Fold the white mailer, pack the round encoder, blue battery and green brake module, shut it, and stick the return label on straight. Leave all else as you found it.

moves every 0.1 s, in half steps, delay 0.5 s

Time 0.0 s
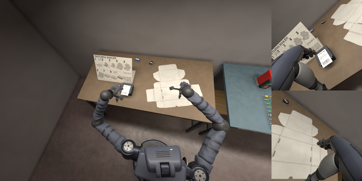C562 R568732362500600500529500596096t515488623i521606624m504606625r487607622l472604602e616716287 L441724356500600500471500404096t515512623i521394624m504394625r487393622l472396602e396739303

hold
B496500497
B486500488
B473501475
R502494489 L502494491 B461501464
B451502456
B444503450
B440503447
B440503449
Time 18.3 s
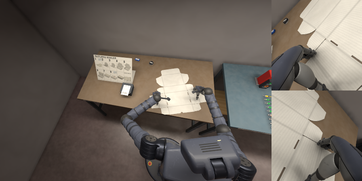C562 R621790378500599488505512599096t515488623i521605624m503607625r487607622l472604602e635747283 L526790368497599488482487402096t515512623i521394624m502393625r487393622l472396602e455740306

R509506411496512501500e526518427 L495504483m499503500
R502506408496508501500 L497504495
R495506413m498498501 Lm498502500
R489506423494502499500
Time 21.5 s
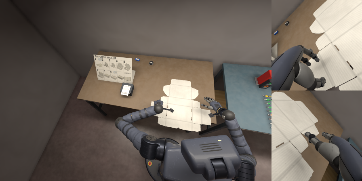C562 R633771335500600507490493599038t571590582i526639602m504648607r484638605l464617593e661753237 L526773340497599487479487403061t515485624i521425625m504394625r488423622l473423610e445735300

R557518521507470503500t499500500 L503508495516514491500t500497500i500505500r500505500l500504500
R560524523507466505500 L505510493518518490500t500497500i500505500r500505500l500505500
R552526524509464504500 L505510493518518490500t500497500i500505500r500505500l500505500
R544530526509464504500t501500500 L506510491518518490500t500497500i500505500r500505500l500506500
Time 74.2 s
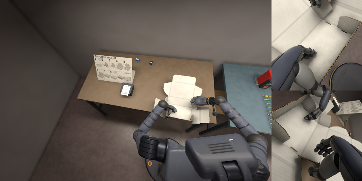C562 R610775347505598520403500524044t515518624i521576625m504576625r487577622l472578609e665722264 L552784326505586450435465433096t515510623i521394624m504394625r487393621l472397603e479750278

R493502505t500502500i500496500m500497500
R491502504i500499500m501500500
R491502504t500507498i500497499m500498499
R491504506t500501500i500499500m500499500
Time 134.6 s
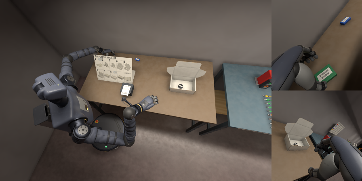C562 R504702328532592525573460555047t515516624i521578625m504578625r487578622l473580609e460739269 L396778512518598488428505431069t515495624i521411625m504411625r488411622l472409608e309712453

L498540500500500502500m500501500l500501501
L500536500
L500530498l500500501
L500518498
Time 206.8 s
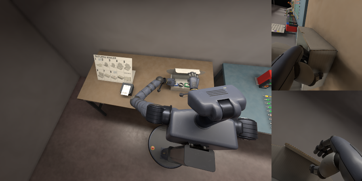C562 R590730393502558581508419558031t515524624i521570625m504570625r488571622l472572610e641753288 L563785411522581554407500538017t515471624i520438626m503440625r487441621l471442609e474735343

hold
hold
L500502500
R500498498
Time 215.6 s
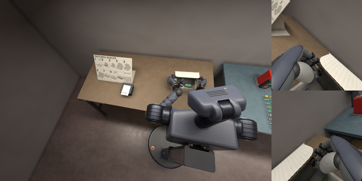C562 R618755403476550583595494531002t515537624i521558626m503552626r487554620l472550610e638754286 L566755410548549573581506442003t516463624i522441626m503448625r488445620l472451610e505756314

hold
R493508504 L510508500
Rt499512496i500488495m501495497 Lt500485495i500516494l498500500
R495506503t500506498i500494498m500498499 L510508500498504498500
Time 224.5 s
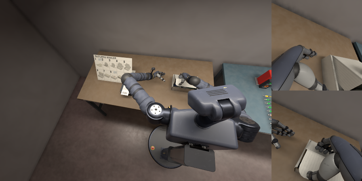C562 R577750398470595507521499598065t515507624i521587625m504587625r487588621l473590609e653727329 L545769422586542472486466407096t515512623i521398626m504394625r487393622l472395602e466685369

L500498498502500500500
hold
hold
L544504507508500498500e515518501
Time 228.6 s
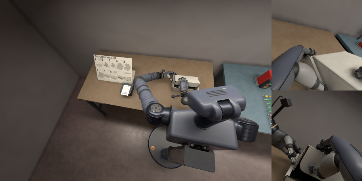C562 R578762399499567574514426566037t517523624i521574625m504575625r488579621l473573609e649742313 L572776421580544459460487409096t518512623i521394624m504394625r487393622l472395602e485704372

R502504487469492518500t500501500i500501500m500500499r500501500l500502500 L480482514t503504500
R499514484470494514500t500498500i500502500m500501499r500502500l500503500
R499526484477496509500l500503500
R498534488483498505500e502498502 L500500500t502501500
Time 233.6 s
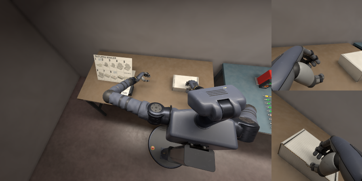C562 R597763387486597521500479598016t515530624i521563625m504560626r487561622l472560609e673725313 L502755410576566500477526406028t515474624i521433625m504432625r487431622l473429609e435684334

R607498485490492492500t500505500i500495500e545440448 L411510453541484512500
R613498485490492492500t500505500i500495500 L411514453544482514500
R619498484488492492500t500501500i500499500 L413520452546480515500
R613498485488492492500t501510496i500494498m500497498 L413524452546480515500
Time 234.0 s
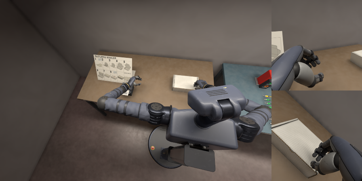C562 R615761384492599512492487599005t515535624i521558625m504553626r487553622l472554609e685713307 L481754402569569523483546413025t515473624i521433625m504433625r487432622l473430609e429678320

R570498492t502523489i499487494m501494496 L415530454546482513500
R522500500t504534481i499481490m501491494 L422530458541484512500
Rt503526487i499484493m501493497 L454522475526490509500
Rt502516493i500489496m500496499 L488510492
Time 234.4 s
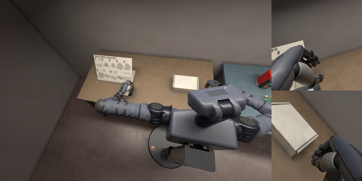C562 R639761380497600504485496599000t515540625i521553626m504550626r487551621l472553609e695700295 L460756392557563553489570429026t515474624i521433625m504433625r487432622l473430609e428675314

R500500498t501506497i500494498m500499500
Rt500497500i498499499m499501500
Rt499497500i499499499 L504500499
hold
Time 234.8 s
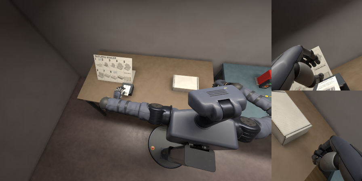C562 R652761379500600500482500598000t515547622i520553625m504548624r487551621l472553609e699693289 L442761383542547577488587453026t515474624i521433625m504433625r487432622l473430609e430685322

hold
L500502500
hold
hold
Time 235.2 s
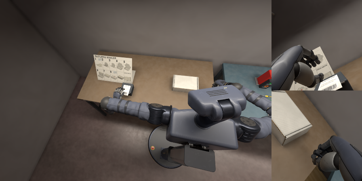C562 R652761379500600500483500598000t515544622i522553625m504549625r487551621l472553609e699694289 L442761383542546578488588455026t515474624i521433625m504433625r487432622l473430609e431687323

B499500500
Ri499498500m501500500 B490500500
Rt500501500 L500500500 B476500500
B463500499
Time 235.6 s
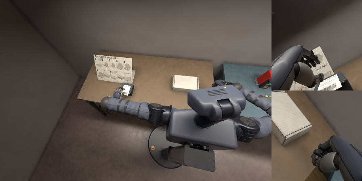C562 R652761379500600500483500598000t515543622i522553625m504549625r487551621l472553609e699694289 L442761383542546578488588455026t515474624i521433625m504433625r487432622l473430609e431687323

B459500499
B466500499
B481500500
hold
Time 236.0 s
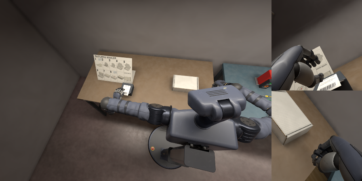C562 R652761377500600499482501598000t515543622i522553626m504549625r487551621l472553609e698694287 L441762381542547578488588454026t515474624i521433625m504433625r487432622l473430609e431687321

hold
hold
hold
hold
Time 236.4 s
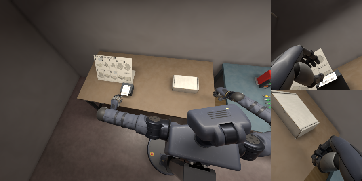C562 R648759358500600501483499598000t515543623i521553626m505549625r487551621l472553609e695694271 L438761363542545579488589455026t515474624i521433625m504433625r487432622l473430609e428687306

Ri500497499
hold
hold
hold
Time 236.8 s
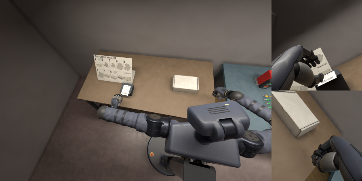C562 R648761361500600500483500598000t515543623i521553626m505549625r487551621l472553609e695694270 L438762366542546578488588454026t515474624i521433625m504433625r487432622l473430609e427687305

L500504500
L503532514
L506562529
L510562541
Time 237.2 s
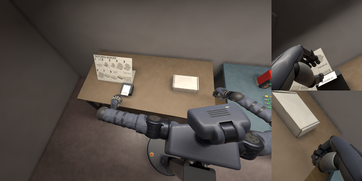C562 R648761360500600500483500598000t515543623i522553626m505549625r487551621l472553609e695694270 L438761365542546578488588454026t515474624i521433625m504433625r487432622l473430609e427687305

L511544543500498500500
L510524541
L511512536
L509506535
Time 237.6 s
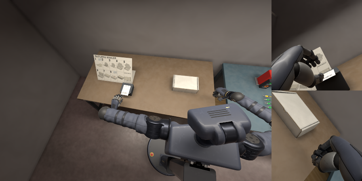C562 R648760360500600500483500598000t515543623i522553626m505549625r487551621l472553609e695694270 L438766367542546578488588455026t515474624i521433625m504433625r487432622l473430609e429691307

L508502531
L504500520
hold
L500500500
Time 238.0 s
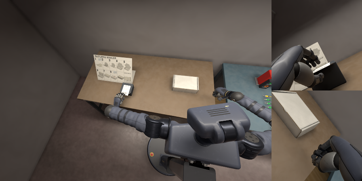C562 R648761360500600500483500598000t515543623i522553626m505549625r487551621l472553609e695694270 L441775376542546578488588455026t515474624i521433625m504433625r487432622l473430609e434702313

Rt500502500 Lt500497500i500503500m500504500r500505500l500504500
Lt500496500i500504500m500505500r500506500l500505500
Lr500506500
Lt500497500i500504500m500505500r500506500l500505500
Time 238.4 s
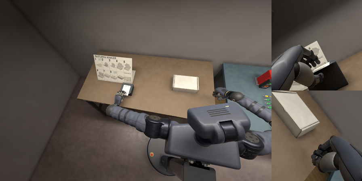C562 R648761360500600500483500598000t515543623i522553626m505549625r487551621l472553609e695694270 L442775382542546578488588455026t515474624i521433625m504433625r487432622l473430609e436704315

Lt500497500i500504500m500505500r500506500l500505500
Li500504500m500505500r500506499l500505500
Lt500497500i500504500m500505500r500506499l500505500
Lt500497500i500504500m500505500r500506500l500505500
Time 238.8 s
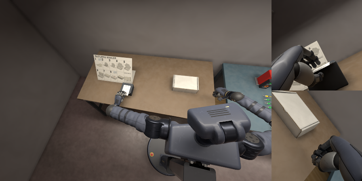C562 R648761360500600500483500598000t515543623i522553626m505550625r487551621l472553609e695694270 L442775381542546579488588455020t515471624i521436625m504437625r487436622l473434609e436704315

Lt500496500i500504500m500505500l500505500
Lt500496500i500504500m500505500r501500500l500505500
Lt500496500i500504500m500500499
Lt500501500i500505500m500500499r500499499
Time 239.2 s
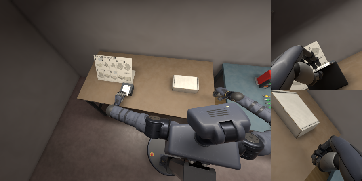C562 R648761360500600500483500598000t515544623i522553626m505550625r487551621l472553609e695694270 L442775381542546579488588455012t515468624i521440625m504443625r487444622l473439609e436704315

Lt500497499i500501499m500503498r500501500l500504500
Rt500501500 Lt501491497i500503498m500506498r500501499
Lt501484495i499505497m500507498r500502499
Lt501484494i499506497m500507497r500502499
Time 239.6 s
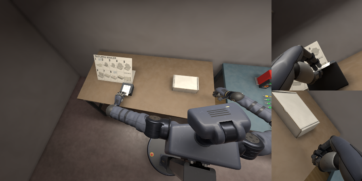C562 R648761360500600500483500598000t515544623i522553626m505550625r487551621l472553609e695694270 L442775381542546579488588455004t515465624i521445625m504447626r488447622l473446609e436704315

L500500500t501487495m500508496
L500492500i500507497m501509496
L500482500
L499470496
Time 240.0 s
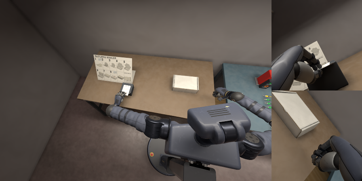C562 R648761360500600500483500598000t515543623i522553626m505550625r487551621l472553609e695694270 L442775381542546579488588455000t515462624i521448624m504446626r488446621l473450609e436704315

L498458490l500501500
Rt499501499i499498499 L495450485m500506497
L495446483
L493444477
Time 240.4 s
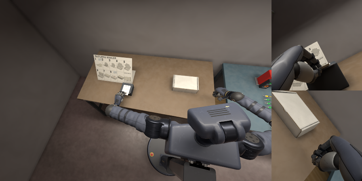C562 R648761360500600500483500598000t515543623i522553626m505550625r487551621l472553609e695694270 L442774382541546579488588455000t515459623i521448624m504447625r487447621l473450609e435703314

L492442471
L489442457
L488446449
L491466465
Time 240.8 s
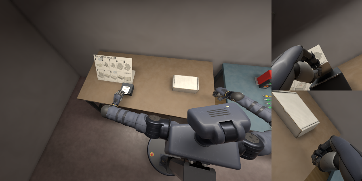C562 R648761360500600500483500598000t515543623i521553626m504550625r487551621l472553609e695694270 L441765379541546579488588454000t515459623i521448624m504449625r488448621l473451609e431694311

L498488488
hold
Lt501490497
hold
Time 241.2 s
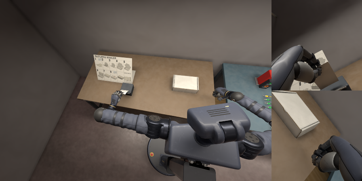C562 R648761360500600500483500598000t515543623i521553626m504550625r487551621l472553609e695694270 L439752372541546579488588454000t515459623i521448624m504449625r488448621l473451609e426681301

hold
L500498498
hold
Li499508497m500507497
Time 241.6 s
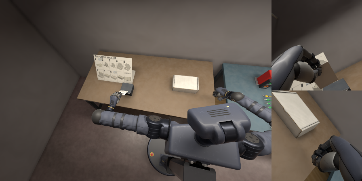C562 R648761360500600500483500598000t515543623i521553626m504550625r487551621l472553609e695694270 L439749369541546579488588454000t515459623i521448624m504449625r488448621l473451609e424677297

L500500500
hold
hold
L542490508t501488496i500509497l500501500
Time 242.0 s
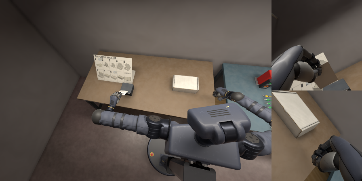C562 R648761360500600500483500598000t515543623i521553626m505550625r487551621l472553609e695694270 L439749368542546579488588455000t515459623i521448624m504449625r488448621l473451609e425677297

L587480519
L602478522
L602478522502498500500
L602480522
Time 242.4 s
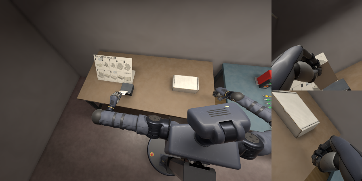C562 R648761360500600500483500598000t515543623i521553626m505550625r487551621l472553609e695694270 L439749369542546579488588455000t515459623i520448624m503450625r488448621l473451609e424677297

L600484521
L600486521
L600486523
L600488523
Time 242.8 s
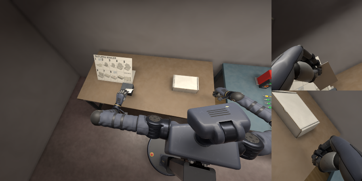C562 R648761360500600500483500598000t515543623i521553626m505550625r487551621l472553609e695694270 L456745373541546579489588455000t515460624i521448625m503450625r488448621l473452609e424674296

L602488522502498500500
L602490522
L600494521e526540558
L600496521e531542561
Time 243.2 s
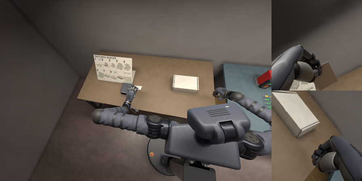C562 R648761360500600500483500598000t515543623i521553626m505550625r487551621l472553609e695694270 L479742378541545579489589455000t515460624i521448625m503450625r488448621l473452609e425677298

L600496523e537546560
L602498522e547550564
L607498523500498500500e557552568
Rt500501500 L615500524e572556573
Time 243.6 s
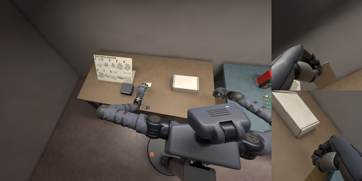C562 R648761360500600500483500598000t515543623i521553626m505550625r487551621l472553609e695694270 L502740383540544580490589456000t515460624i521448625m503450625r488448621l473452609e428684307

L624502526e584556573
L630502529502500500500t500488496i499509496m501507496e596556571
L632504529e607554564
L632504529500498500500e613548555
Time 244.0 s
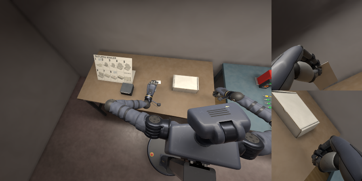C562 R648761360500600500483500598000t515543623i521553626m505550625r487551621l472553609e695693270 L524739388540544580490589456000t515460624i521448625m503450625r488448621l473452609e436694321

L630504527e617540546
L624508526e615532534
L615510526e611528523
L604512522e603522514
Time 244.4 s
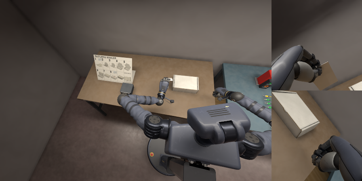C562 R648761360500600500483500598000t515543623i521553626m505550625r487551621l472553609e695694270 L552739394539543581490590457000t515460624i521448625m503450625r488448621l473452609e454707337

L589512519502498500500e593518508
L571514516e578514501
L553520512e560512496
L532534508e543514491
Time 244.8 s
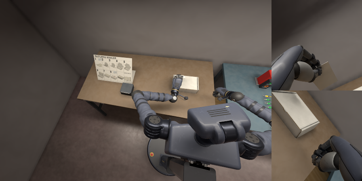C562 R648761360500600500483500598000t515543623i521553626m505550625r487551621l472553609e695694270 L581741401539544581491590456000t515460624i521449625m503450625r488448621l473452609e480716348

R496500509 L513548502e528520486
R478502551500506500500 L500550488e513522483
R457504600500512500500 L495544476e505522485
R449504622500514500500 L491538475e501520485
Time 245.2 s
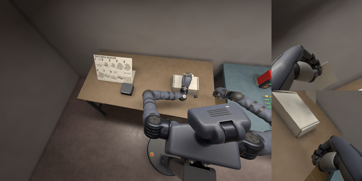C562 R648761360500600500483500598000t515543623i521553626m505550625r487551621l472553609e695694270 L600744405538543582491590457000t515460624i521449625m503450625r488448621l473452609e501720349

R448502627500514500500 L491536473e499520484
R447502623502514500500 L493536473e503518483
R449502620502516498500 L497538474t499489496e507518484
R449502622502516498500 L498540480e511518484
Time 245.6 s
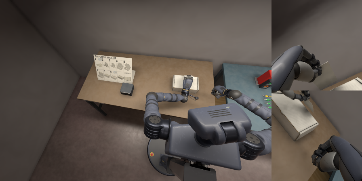C562 R645761368500600500486500599000t515543623i521553626m505550625r487551621l472553609e693696275 L603753403538543582491590457000t515460624i521449625m503450625r488448621l473452609e508724347

R452504616502514500500 L497540484e511518484
R469502571 L496524493
L497508496
L502498498
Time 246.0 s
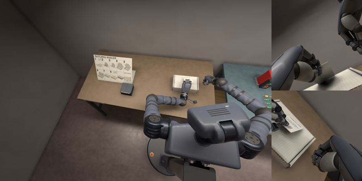C562 R633762395499600499496500600000t515543623i521553626m504550625r487551621l472553609e680704300 L601762398538543582491590457000t515460624i521449625m503450625r488448621l473452609e508729343

hold
hold
hold
R499502504 L498500502
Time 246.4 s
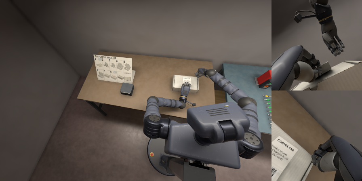C562 R625763415500600499504501600000t515543623i521553626m504550625r487551621l472553609e661705319 L600769395538543582491590457000t515460624i521449625m503450625r488448621l473452609e510732340

L498500502
R500500500 L498500502
hold
hold
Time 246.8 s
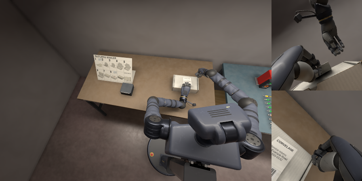C562 R626763414500600500504500600000t515543623i521553626m505550625r487551621l472553609e662705318 L601769395538543582491590457000t515460624i521449625m503450625r488448621l473452609e510732340

L498486502
L498476502
L498482502500508500500
L498496500500516500500
